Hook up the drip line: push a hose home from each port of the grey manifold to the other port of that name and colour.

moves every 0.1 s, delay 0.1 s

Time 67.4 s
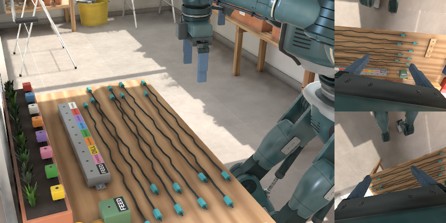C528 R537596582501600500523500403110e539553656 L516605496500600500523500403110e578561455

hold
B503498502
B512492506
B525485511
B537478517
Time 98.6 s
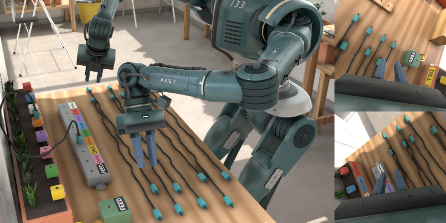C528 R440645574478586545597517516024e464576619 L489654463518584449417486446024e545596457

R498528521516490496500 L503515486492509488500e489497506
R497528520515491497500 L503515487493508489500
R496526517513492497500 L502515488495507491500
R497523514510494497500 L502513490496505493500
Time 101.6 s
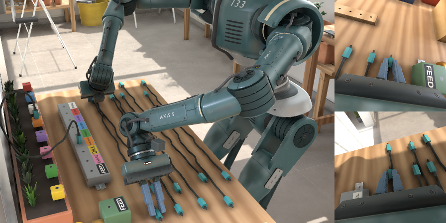C528 R435671596474570566593500537014e462590619 L494673446526571434407500463014e544601458

R498496499497501501500 L498495501502499502500
R498483497493504502500 L496481505504497506500
R496469496490507504500e499476516 L493466508506494510500
R495461495487510505500e500472518 L492459511508492512500
R492460493486511505500 L489457511510490514500e511480493
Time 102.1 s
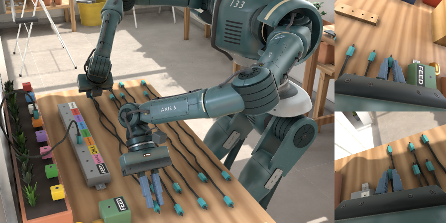C528 R434665595475574562595506532014e462585623 L493666448523576439409495459014e546598456

R489461491485511505500 L487457511510490514500e510480494
R487463491485511506500 L486459510510490514500
R485464490485511506500 L486460510510491514500
R483465490485511506500 L484461511509491514500
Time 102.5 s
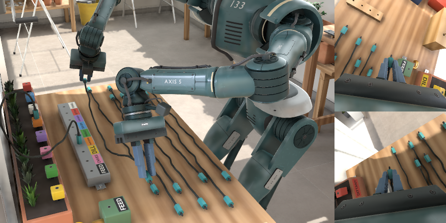C528 R430649592477584549597518514014e463576631 L488648452514587453418484445014e551590454

R482466489485511506500 L483463512509490514500
R482468488485511505500e503487507 L481466514509490514500
R482470487485510505500 L480469517510491514500
R481471487485510506500 L478473521510491514500
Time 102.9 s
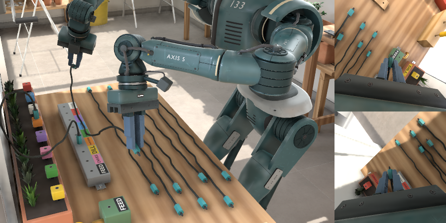C528 R421633586476592531596528491014e464569636 L480631458500595468432476430014e552585453

R481475487485511506500 L476476526510490515500
R481476486485511506500 L474480531509490515500
R482479486485510506500 L473484533509491514500
R482481486485510506500 L471487538510491514500e487496507
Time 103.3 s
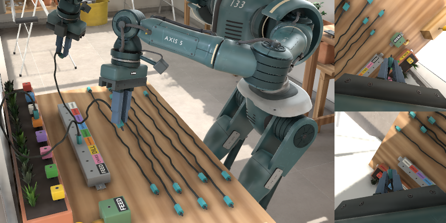C528 R414623580472595515590531470014e465568638 L470621469483597480448474418014e548584455

R482484485485511506500 L469489542510490514500e484497509
R482486484485511506500 L468492545509490514500
R482488484485511506500e500498499 L467496548509491515500
R483491484485510506500 L467499548509491515500
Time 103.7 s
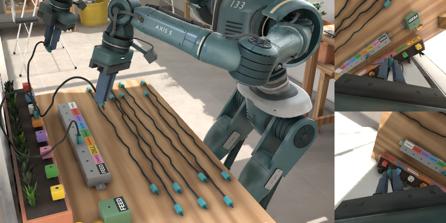C528 R406616574465594500581530449014e465568637 L457617487466594490465477409014e540584460

R483492483485510506500 L467500549510491514500
R483494484485511506500 L468503549509491513500
R484495485485511506500 L470506549509491513500
R486496485485510506500 L472510549508492513500
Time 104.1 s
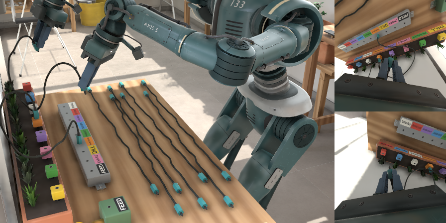C528 R399613567456589487569524432014e465569637 L443618508449586496482485403014e530587467

R487497485484510506500 L474514549508492513500
R490500486484511506500e499503503 L476522546507493511500e479515523
R493504488485511506500 L480530541506494509500
R497515489486510506500 L484538533505495508500
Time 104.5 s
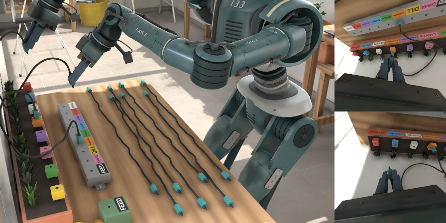C528 R394612561446580475556512418014e464571638 L433625527436577499494494400014e521594477

R499531491488508505500 L489546525504496506500
R500543494490506503500 L492548517503498504500
R500543496494504502500 L495545510501499503500e499524509
R501538498497502501500 L498539506501499502500e501519506
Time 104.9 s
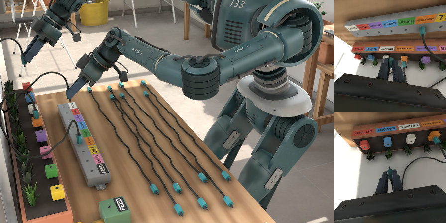C528 R393625558438573470546501411014e463579640 L429643537430572500499499400014e518606483

R501531499498501501500 L499532502
R500523500 L500523501
R500516500 L500517500500500501500
R500509500 L500510500
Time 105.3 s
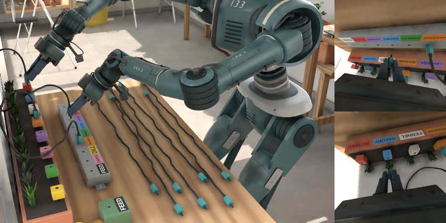C528 R394637558437571469544500410014e462584640 L428655539429571499500500400014e519612484

hold
R500501500
L500500500
hold
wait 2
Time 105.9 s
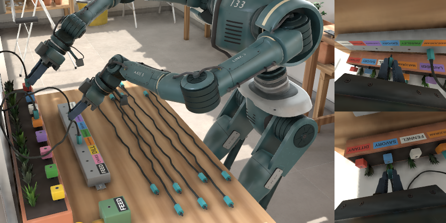C528 R394639558437571469544500410014e462585640 L428657538429570499501500400014e519612484

hold
R500503500 L501504501
R500506500 L502508501501500499500
R501508500 L502510501
R500507500e500501499 L501508500
R500510501500501499500e500501498 L500510500500500499500
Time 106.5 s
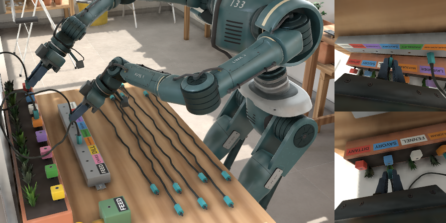C528 R394641558437571469544500410014e462586640 L429660539430571500501501400014e520614485

R500511501e500501498 L500511500
R501508500500500499500e499503497 L500508500
R500506501
hold
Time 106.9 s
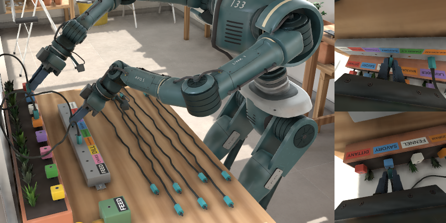C528 R394644558437571469544499410014e462587639 L429662539429571500500501400014e520615485

hold
R500513501502500497500 L501513499500499497500
R500522501502501496500 L501521498501499495500e499503505
R501530501503501495500 L502530498501499494500e499505506
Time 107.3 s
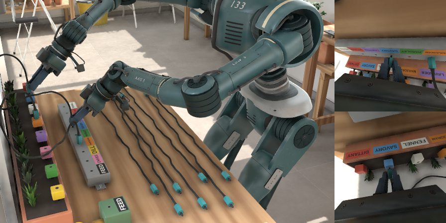C528 R394644558437571469544499410014e462587639 L429663539429571500501501400014e520616485

R501538502504500494500 L502536497500499492500
R501537502504500493500 L502537497
R501533502503500493500 L502530498
R500521502503500495500 L501519499500500495500
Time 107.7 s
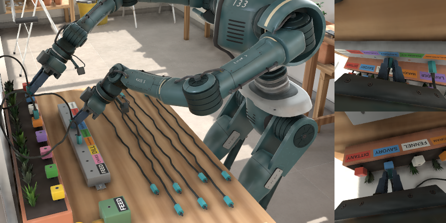C528 R394646558436571469543499410014e462588638 L429665539429571500501501400014e519616486

R500508501502499498500 L501507500500500497500
R500501501501499499500 L500501500500501498500
R500497501 L500497500499501499500
R500496500
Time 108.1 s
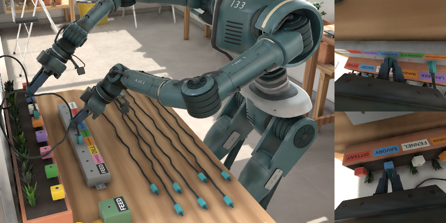C528 R394646558437571469544499410014e462588639 L429665539430571500501502400014e520616485

L500496500
L500496500500500501500
hold
hold
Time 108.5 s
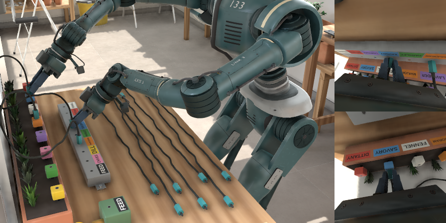C528 R394646558438572469544499410014e462588639 L429664539430571500501501400014e520616485

R500496501500500501510 L500496501500500501510
hold
L502500500
hold
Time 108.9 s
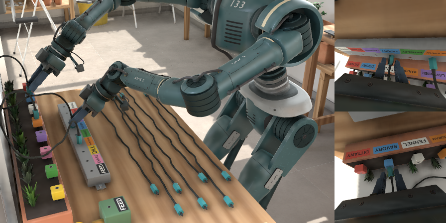C528 R394644558437571469544499410024e462587639 L429663539429571500501501400024e520615485

R502502501 L502502499
R510491505 L510493499499500499500
R519479510e503484517 L519484498498501497500
R528469514 L526477494496504494500
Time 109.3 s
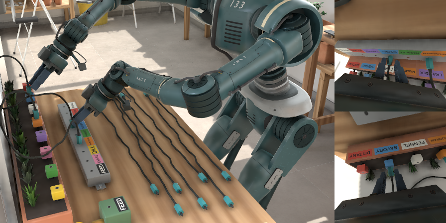C528 R398640560437571469544500410024e463584643 L432660539431572500500500400024e521614483

R532466517502499499500 L529476489494506491500
R529474518507495497500 L527480486493508488500e505474483
R524485518513491496500 L523484486492508487500e503473487
R519494517516489495500 L520488486492508487500e503477490
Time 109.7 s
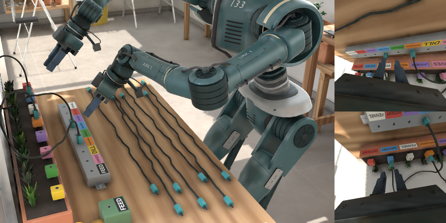C528 R410629567441576472550506414024e466576652 L444651533442581499489491401024e523604476

R516497515516489494500 L519490485492508487500e502483494
R515499514515489494500 L517490485492508487500e502485495
R514500514515489494500 L516492485492508487500e501484496
R512500515516489494500 L514493485492508487500e500485498
